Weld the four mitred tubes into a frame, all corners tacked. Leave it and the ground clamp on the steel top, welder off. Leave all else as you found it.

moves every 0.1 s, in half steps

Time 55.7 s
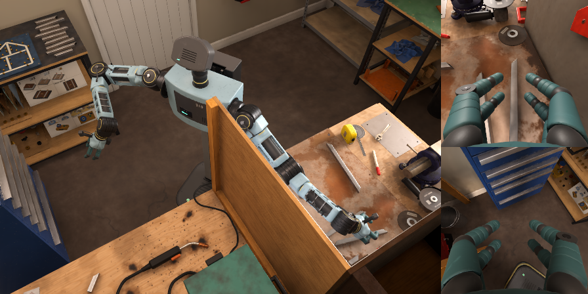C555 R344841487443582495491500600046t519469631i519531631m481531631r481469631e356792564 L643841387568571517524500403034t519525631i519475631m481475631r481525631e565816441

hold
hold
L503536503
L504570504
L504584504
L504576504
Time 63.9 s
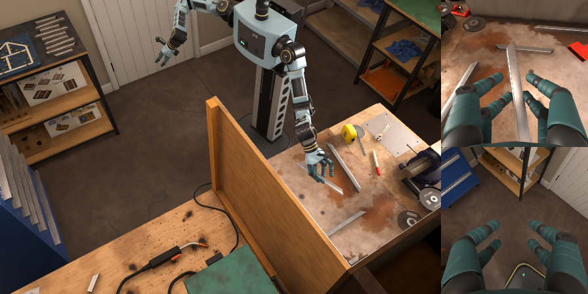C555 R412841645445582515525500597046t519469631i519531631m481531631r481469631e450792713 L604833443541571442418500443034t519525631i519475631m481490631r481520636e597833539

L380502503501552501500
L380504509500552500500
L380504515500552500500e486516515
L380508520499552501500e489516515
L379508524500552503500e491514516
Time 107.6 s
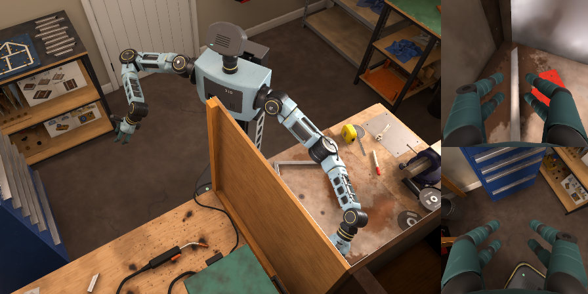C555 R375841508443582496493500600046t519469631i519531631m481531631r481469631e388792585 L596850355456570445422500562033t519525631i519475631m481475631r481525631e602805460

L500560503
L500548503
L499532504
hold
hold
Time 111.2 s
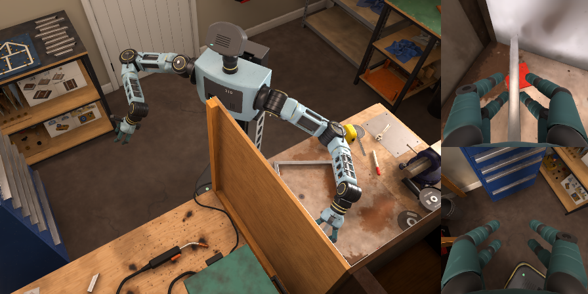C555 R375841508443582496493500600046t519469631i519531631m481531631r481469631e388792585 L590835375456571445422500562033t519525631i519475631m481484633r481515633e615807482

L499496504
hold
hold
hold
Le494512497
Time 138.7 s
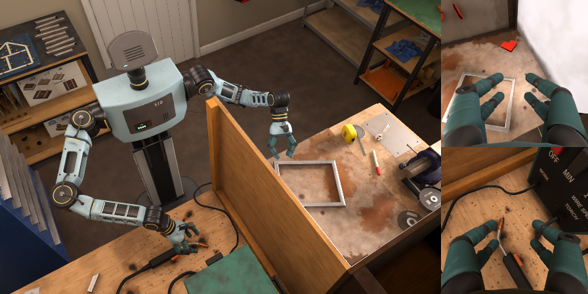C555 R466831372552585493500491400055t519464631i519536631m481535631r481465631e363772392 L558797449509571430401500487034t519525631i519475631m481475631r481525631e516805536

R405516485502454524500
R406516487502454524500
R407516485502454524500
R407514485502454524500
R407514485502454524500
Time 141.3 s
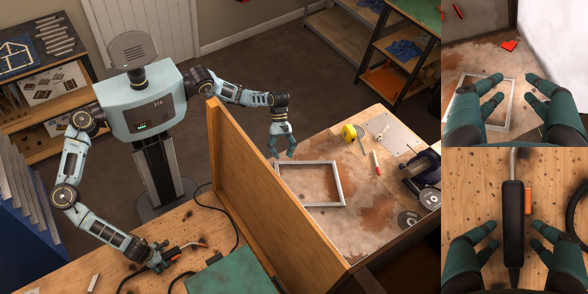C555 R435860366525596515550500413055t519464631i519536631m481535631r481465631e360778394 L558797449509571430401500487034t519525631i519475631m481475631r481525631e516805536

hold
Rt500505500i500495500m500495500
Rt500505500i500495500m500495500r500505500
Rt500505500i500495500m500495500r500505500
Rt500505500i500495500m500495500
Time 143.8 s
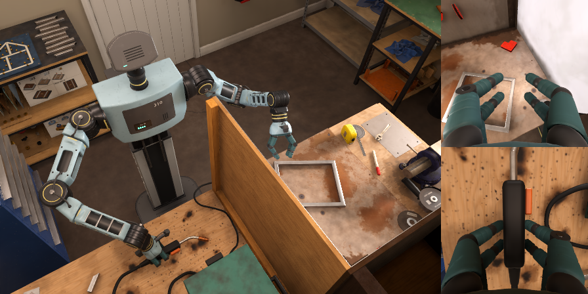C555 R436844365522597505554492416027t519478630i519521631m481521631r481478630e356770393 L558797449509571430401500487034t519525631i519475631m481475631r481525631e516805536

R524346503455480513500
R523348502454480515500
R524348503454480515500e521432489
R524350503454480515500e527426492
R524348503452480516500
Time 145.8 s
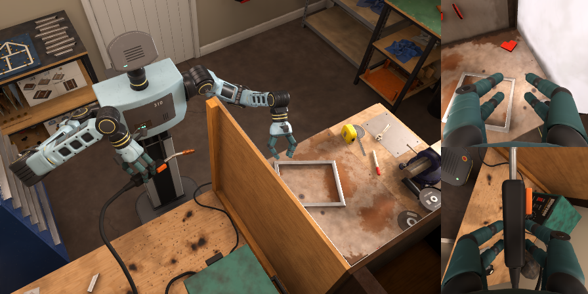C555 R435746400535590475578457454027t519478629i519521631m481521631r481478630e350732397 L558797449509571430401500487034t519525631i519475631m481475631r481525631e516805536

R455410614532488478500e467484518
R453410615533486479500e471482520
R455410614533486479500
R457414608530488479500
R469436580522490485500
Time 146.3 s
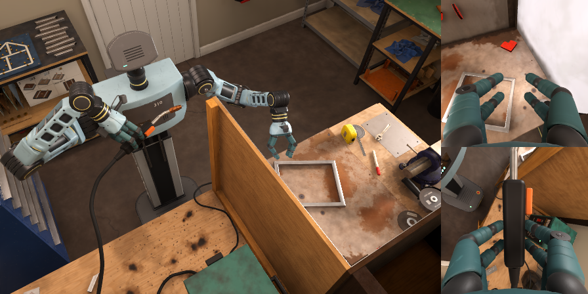C555 R427730420548588496576457451027t519478629i519521631m481521631r481478630e345728400 L558797449509571430401500487034t519525631i519475631m481475631r481525631e516805536

R481462550
hold
R498492509
hold
hold
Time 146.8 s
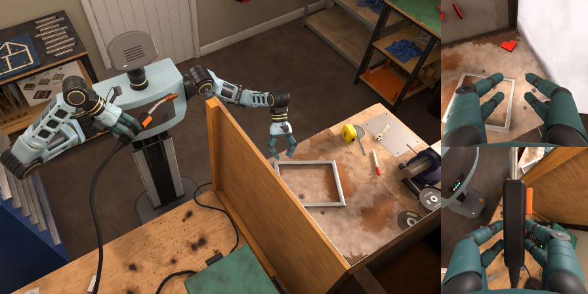C555 R425726426551586503575457450027t519478629i519521631m481521631r481478630e344728401 L558797449509571430401500487034t519525631i519475631m481475631r481525631e516805536

hold
hold
Le505492510
Le513474531
Le519456550
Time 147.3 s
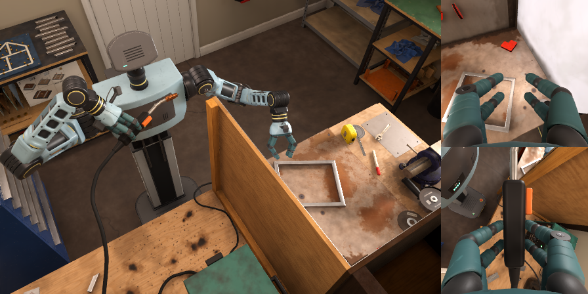C555 R425726426551586503575457450027t519478630i519521631m481521631r481478630e344728401 L558797449509571430401500487034t519525631i519475631m481475631r481525631e517804537

Le524442560
Le520444554
hold
hold
hold
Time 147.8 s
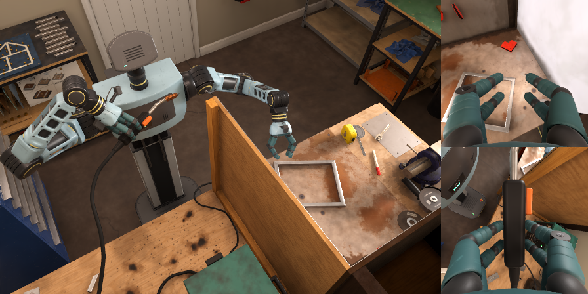C555 R425726426551586503575457450027t519478629i519521631m481521631r481478630e344728401 L558797449509571430401500487034t519525631i519475631m481475631r481525631e520795546

hold
hold
hold
hold
B500501500
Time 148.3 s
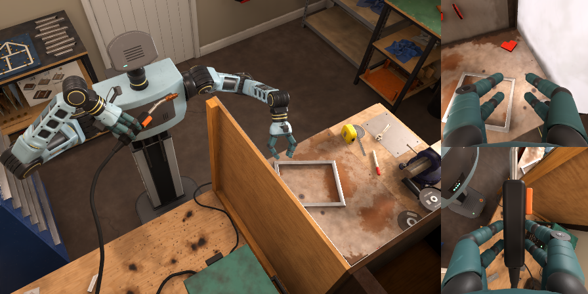C555 R425726426551586503575457450027t519478629i519521631m481521631r481478630e344728401 L558797449509571430401500487034t519525631i519475631m481475631r481525631e520795546

Rt500524491i500458473m500459474r500541476 B498505500
B494514499
B489524498
B485534497
B482542496
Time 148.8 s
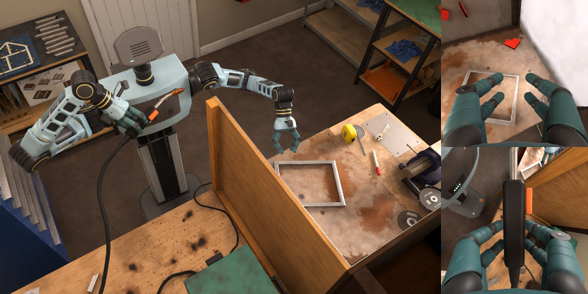C555 R431726435551586503575457450027t519478630i519521631m481521631r481478630e350727409 L564797457509571430401500488034t519525631i519475631m481475631r481525631e526795554

B479549496
B477554495
R499498501 B475558495
B474561495
B473563495
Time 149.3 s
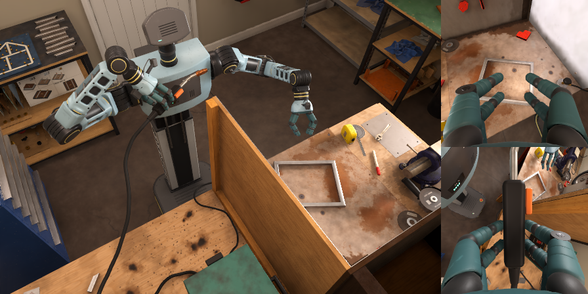C555 R451726460551586501574457448027t519478630i519521631m481521631r481478630e368728434 L585797479507571430401500489034t519525631i519475631m481475631r481525631e547795575

B473562495
B474560495
B475556495
B478552495
B481545496
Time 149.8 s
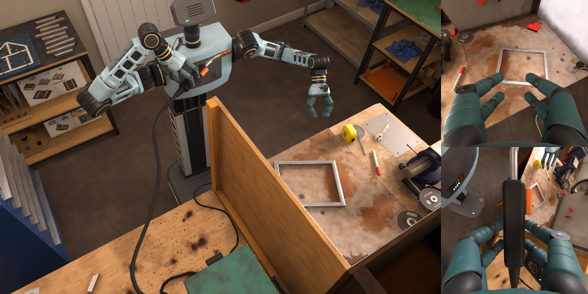C555 R472726485551586500573457447027t519478630i519521631m481521631r481478630e387728461 L605797502506570429400500491034t519525631i519475631m481475631r481525631e569795599

Ri500457472 B484537497
B487528498
B491519498
B496510499
B500506499
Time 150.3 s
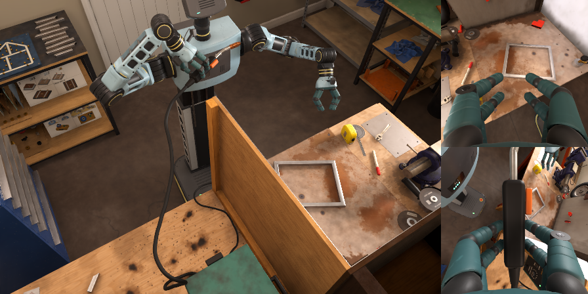C555 R479726494551586500573457447027t519478630i519521631m481521631r481478630e396728472 L613797511506570429400500492034t519525631i519475631m481475631r481525631e580795609

B503509499
B505519497
B506529495
B508538494
B510545493
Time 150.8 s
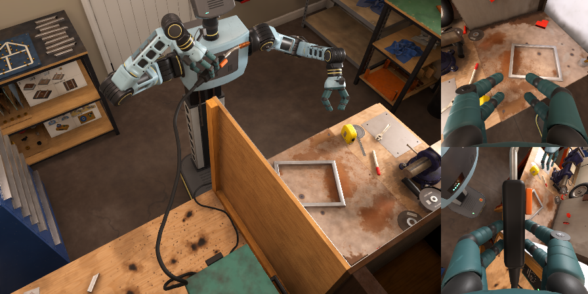C555 R490726496551586499572457446027t519478630i519521631m481521631r481478630e407727476 L625797510505571429400500493034t519525631i519475631m481475631r481525631e591795610

B512551493
B513556492
B514559491
B514561490
B514562490
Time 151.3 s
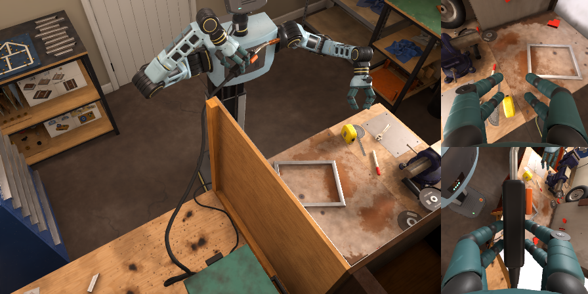C555 R519726501551586498570457443027t519478630i519521631m481521631r481477630e433728484 L653797511502571429400500497034t519525631i519475631m481475631r481525631e622795612

B514562491
B513559491
R502496504496498499500 B512555492
B511549492
Rm501462475 B510543493
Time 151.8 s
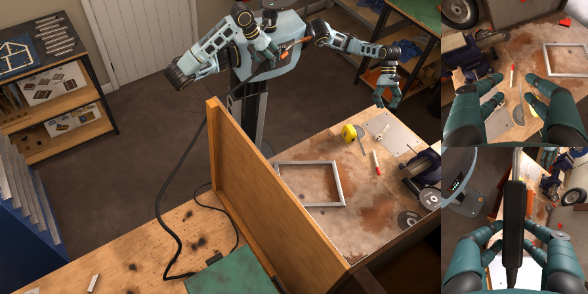C555 R546726506550586494568457440027t519477630i519520631m481519630r481476631e460728491 L681797512500571429400500500034t519525631i519475631m481475631r481525631e653795614

B508535495
B506527496
B504518497
R492498503 B502509498
hold
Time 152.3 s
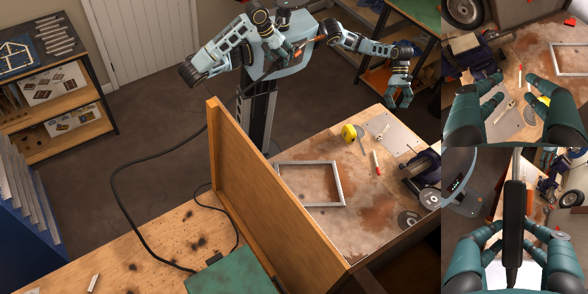C555 R556726508551586494567456440027t519477630i519520631m481519630r481475631e471728495 L691797512499571429400500501034t519525631i519475631m481475631r481525631e666795614

hold
hold
hold
hold
hold
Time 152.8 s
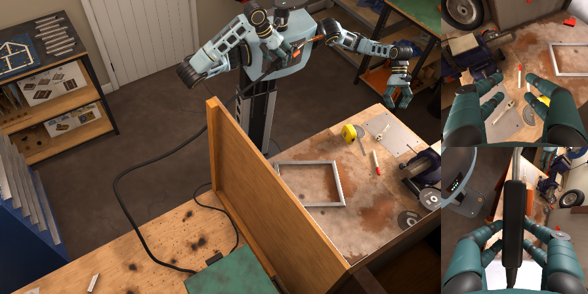C555 R555726508551586494567456440027t519477630i519520631m481518630r481475631e471728494 L690797512499571429400500501034t519525631i519475631m481475631r481525631e666795614

Rm501463476r501544474
hold
hold
hold
hold
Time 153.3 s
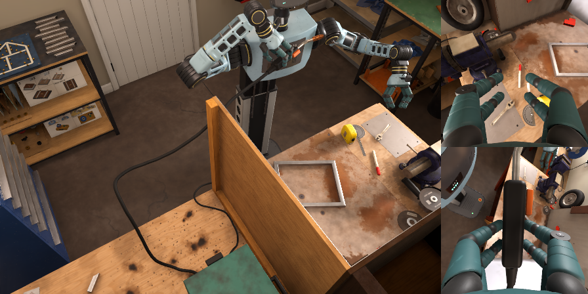C555 R555726508551586494567456440027t519477630i519520631m481519630r481475631e471728494 L690797512499571429400500501034t519525631i519475631m481475631r481525631e666795614

R500496503499500499500
hold
hold
hold
hold
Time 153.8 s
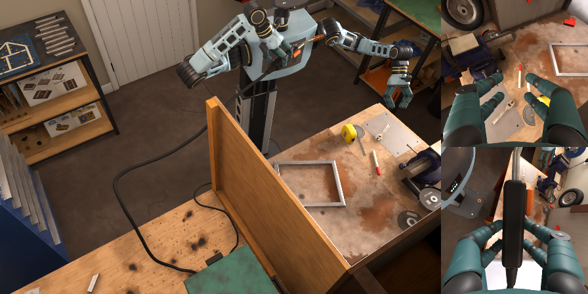C555 R555726508552585494565456438027t519477630i519520631m481519630r481475631e471728495 L690797512499571429400500501034t519525631i519475631m481475631r481525631e666795614

hold
hold
hold
hold
R511512502511504502500 Lt500508500i500492500m500492500r500508500
R523524502524514503500i501458473m501463477r501544474 Lt500513500i500487500m500487500r500513500
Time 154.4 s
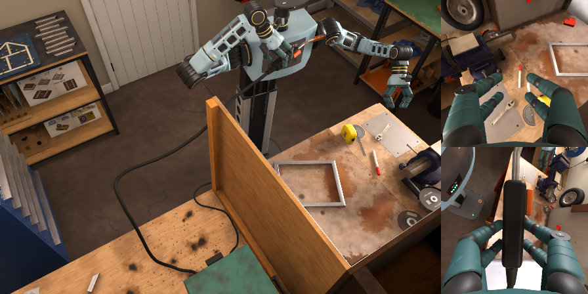C555 R555727508551586494565457437027t519477630i519520631m481519630r481475631e471728494 L690797512499571429400500501037t519526631i519474631m481473631r481526631e666795614

R533536500534522504500
R537540499540526504500
R538544500540526504500
R538544500541524503500 Lm500499500
R535544500541524503500
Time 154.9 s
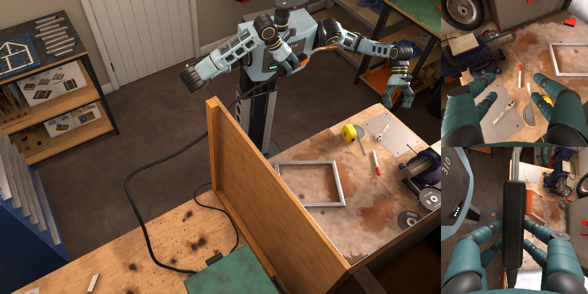C555 R563736507549587510551480416027t519477630i519520631m481519630r481476631e474730491 L690797512499571429400500501059t519538631i519462631m481462631r481538631e666795614

R535542500541526503500
R535542497541528503500e507518490
R537544499543528504500
R537544499543528504500t499525490i501459473m501463477r501543474
R535544500543528504500i501459473m501463477r501544473
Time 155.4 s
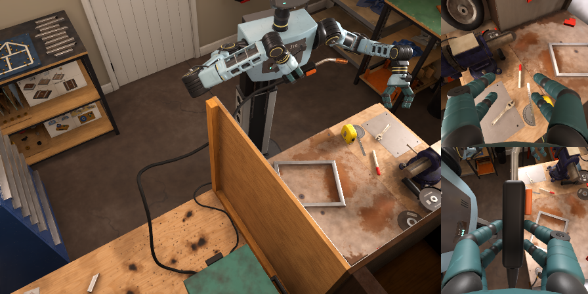C555 R570744507550583523536505407027t519477630i519520631m481519630r481476631e475734489 L690797512499571429400500501059t519538631i519462631m481462631r481538631e666795614

R535542500543528501500i501459473m501463477r501544473
R534544499543530501500i501459473m501462476r501543473
R534544499543530501500i501459473m501462476r501543473
R534544499543530504500i501459473m501462476r501543474 L497500503500498503500
R534544499543530504500 L487508505501492514500
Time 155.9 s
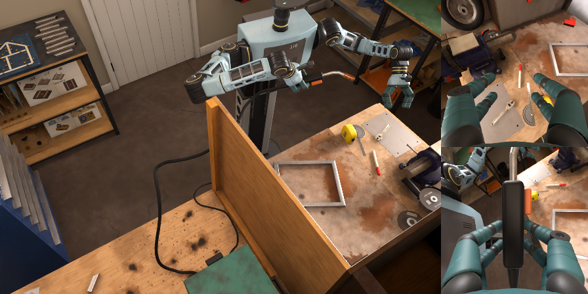C555 R578754506555575538514536408027t518477630i519520630m481520630r481477630e477740487 L690797512499571429400499500059t519538631i519462631m481462631r481538631e666795614

R535544500543530504500 L478518507500486527500
R535544500544532503500e500526494 L471526508499480540500
R533544500543532501500 L466530507499476545500
R533544500543532501500 L466530504500476547500
R533544500544530503500 L466532501500476547500
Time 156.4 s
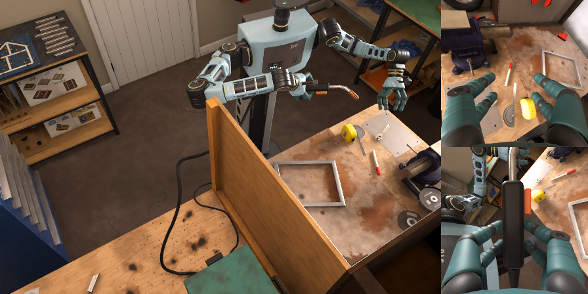C555 R585763506561564546495561421027t518477630i519520630m481520630r481477630e477745485 L685802513491569428405473487059t519538631i519462631m481462631r481538631e662799614

R533544500544530503500 L466530498503478547500
R533546500544532503500 L467530497503476547500
R534546502543532504500 L467528497503478547500
R534546502543532504500 L467528497503478547500
R534544502544532503500 L466526498505478548500
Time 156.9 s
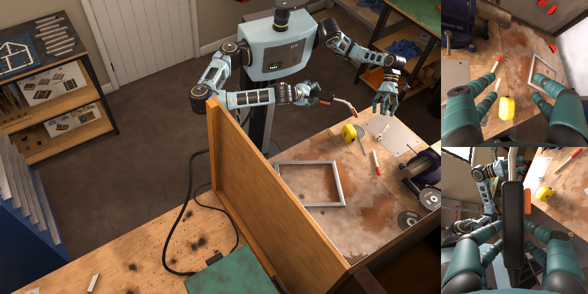C555 R593772506569552550479581445027t518477630i519520631m481520630r481477630e479752484 L678808512480566427421446472059t519538631i519462631m481462631r481538631e657804614

R534544502544532503500 L465526497505478548500
R533544500544534503500 L465526497506478549500
R533546500544534503500 L464524494508478548500
R534546502544534503500e504526498 L463524496508478548500
R534544502544532503500 L463522496509480546500
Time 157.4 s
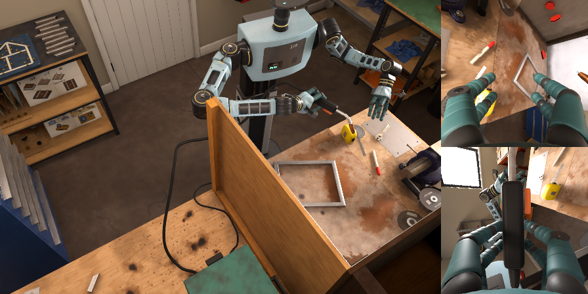C555 R600781505579539548469592476027t518477630i519520631m481521630r481478630e480758484 L671813510470561426448425459059t519538631i519462631m481462631r481538631e652808613

R534544502544532503500 L463522496509480546500
R534546502544534505500 L463520496510480548500
R534546502544534505500 L463518496510480548500
R535544503545534504500i501459473m501460476r501541475 L463518496510480548500
R535544503545534504500 L463518496510482548500
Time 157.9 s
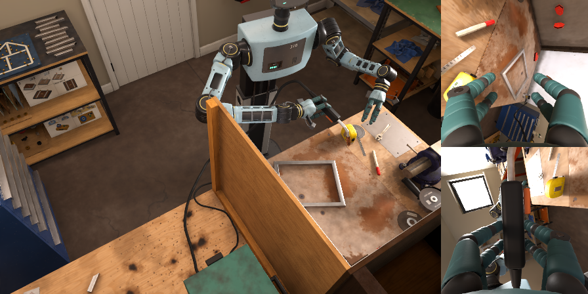C555 R607789505586529542465593507027t518477630i519520631m481521630r481478630e483764483 L665817509463556426477417450059t519538631i519462631m481462631r481538631e647811612

R535544503545534504500 L462516494510482548500
R535544503545532504500 L462514494512482549500
R534544504544532505500 L462514494512484549500
R534546504543532504500 L462512494513484548500
R530550503540530504500 L457512493512486546500
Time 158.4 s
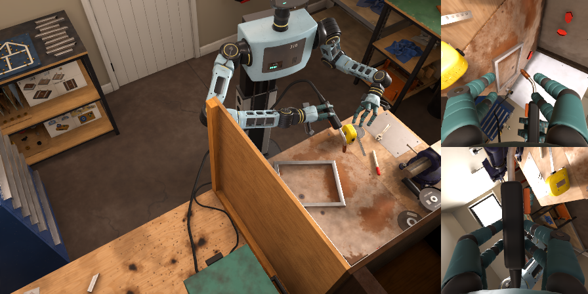C555 R614799504593520530468584543027t518477630i519520631m481521630r481478630e488772483 L657820507454547425514420442059t519538631i519462631m481462631r481538631e642814611

R524560503531524504500 L437508483511488538500
R516566504521516503500 L421506473508492527500
R507552504511510502500 L433500476
R502530504 L458500486502498507500
L483498495
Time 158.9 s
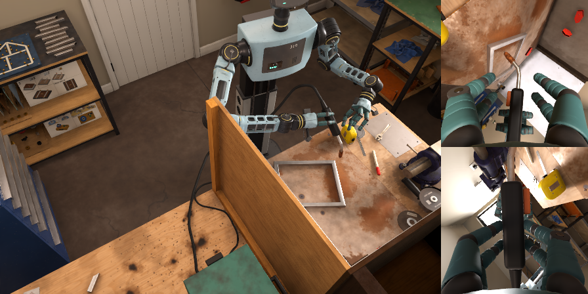C555 R617809504595518525471578555027t518476631i519520630m481521630r481478630e490783486 L645821503451543425528426439059t519538631i519462631m481462631r481538631e637816610

hold
R502498504
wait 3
L499498504
hold
hold
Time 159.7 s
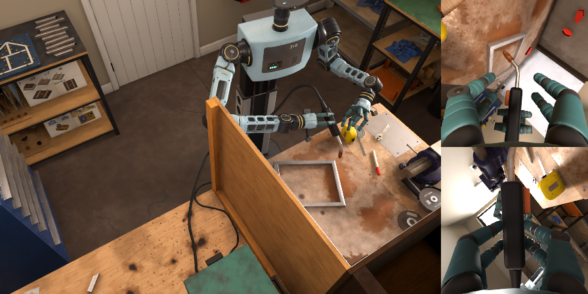C555 R617810504595518525471578555027t518476631i519520630m481521630r481478630e490783487 L645821503450543424528426439059t519538631i519462631m481462631r481538631e637816610

L479498494497496497500
L455498483494494495500
L437496474491492492500
L428496472491492489500
L427496470491492489500
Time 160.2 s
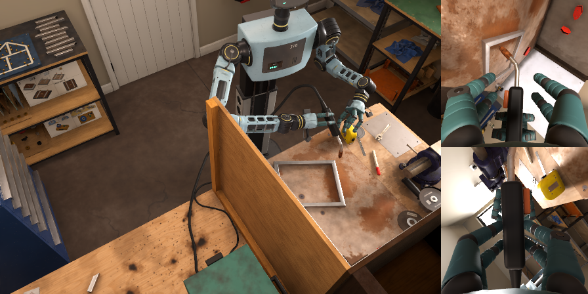C555 R617810504595518525471578555027t518476631i519520630m481521630r481478630e490783487 L638821499455542421528423443059t519538631i519462631m481462631r481538631e632817611

L430494473491492492500
L450494481493494493500
hold
hold
hold
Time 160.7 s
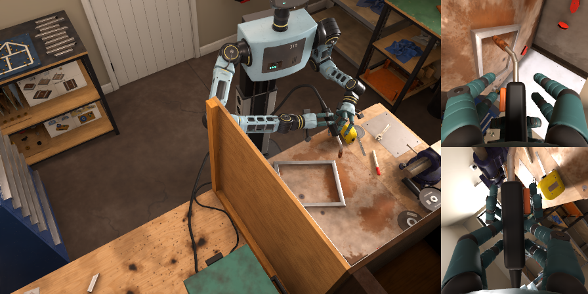C555 R617810504595518525471578555027t518476631i519520630m481521630r481478630e490783487 L629820495460541418526419447059t519538631i519462631m481462631r481538631e626818610

hold
hold
R496504504 L495510506500498500500t500497500i500504500m500504500r500496500
R490514507 L490518507t500490499i500516498m500516498r500484498
R486522509 L485526510t500496500i500506500m500506500r500494500
R483524512 L483528512499498501500t500487498i500518496m500518496r500482496
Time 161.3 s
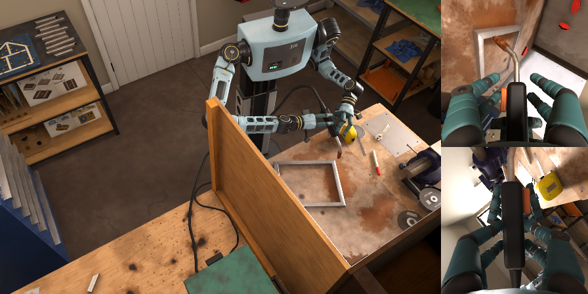C555 R616812505595518525471578555027t518476631i519520630m481521630r481478630e489785488 L628823496460541418527419447044t519531631i519471631m481470631r481529631e625818612

R485526513 L483528512t500503500i500495500m500496500r500506500
R486526512 L485528510m500494501r500507501
R489524509 L488526508t500507501m500493501r500509501
R490520507 L490522507i500495501r500504501
R495516506 L495518506m500499500r500501500
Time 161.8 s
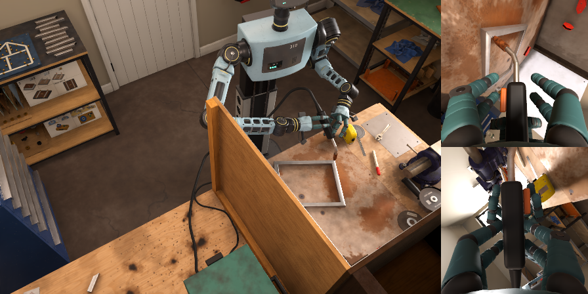C555 R613817506595518525471578555027t518476631i519520630m481521630r481478630e486790491 L625828497461540417527419448050t519534631i519467631m481465632r481535631e621817614

R497512506 L496514504m500501499
Lr500499500
Rt501526490i499459473m499460477r499540476 L500504503m500501500
hold
hold
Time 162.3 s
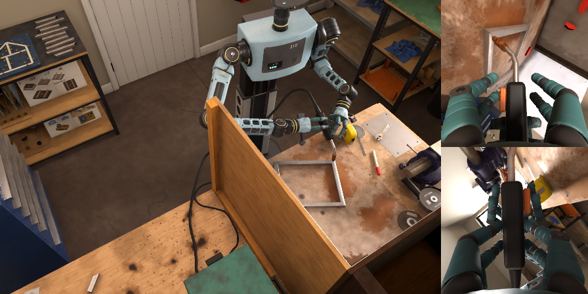C555 R612819506595518525471578555027t518476631i519520631m481521630r481478630e486791493 L624830497461540417527419448052t519534631i519466631m481466631r481534631e621817615

hold
R504494504 L501500501
R506494505 L504498501501500501500
hold
L503498503
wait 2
Lt500494500i500506500m500506500r500494500
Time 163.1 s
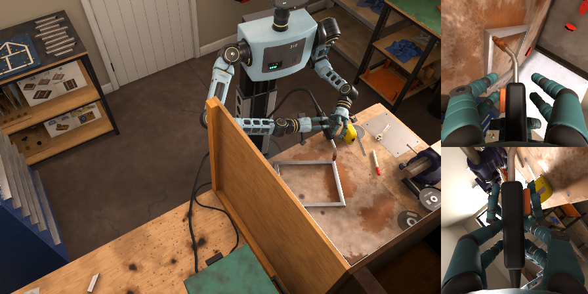C555 R613819507595518525471578555027t518477631i519520631m481521630r481478630e486791492 L625830497460541418528420447052t519534631i519466631m481466631r481534631e621817614

Lt500488500i500512500m500512500r500488500
Lt500497500i500502500m500502500r500498500
Lt500495498i500510497m500512497r500489497
Lt500488495i500523491m500526491r500476491
Lt500477490i500537482m500540481r500462482
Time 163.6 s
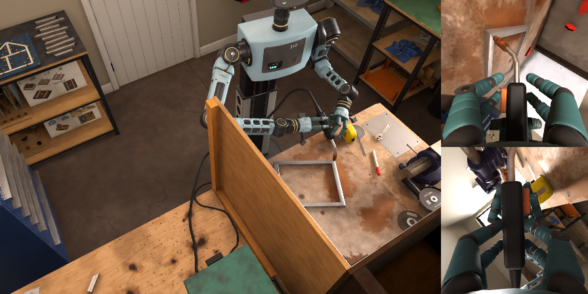C555 R613819507595518525471578555027t518477631i519520631m481521630r481478630e486791492 L625830497460541418528420447027t519523629i519480629m481473631r481526630e621817614

Lt500479491i500532483m500540480r500462480
Lt500491497i500514493m500535484r500466484
Lt500501502i500499503m500528489r500472489
Lt500507504i500490506m500519494r500481494
Lt500513504i500482507m500509498r500491498
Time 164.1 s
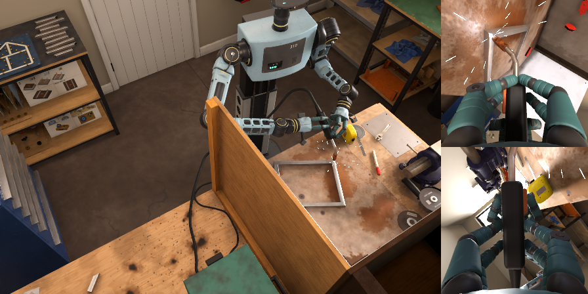C555 R613819507595518525471578555027t518477631i519520631m481521630r481478630e486791492 L625830497460541418528420447003t519514627i519495624m481475630r481525630e621817614

Lt500510505i500480508m500504501r500497501
Lr500495501
Lt500501502i500493503m500507501
Lm500510500r500491500
Lm500512499r500490499
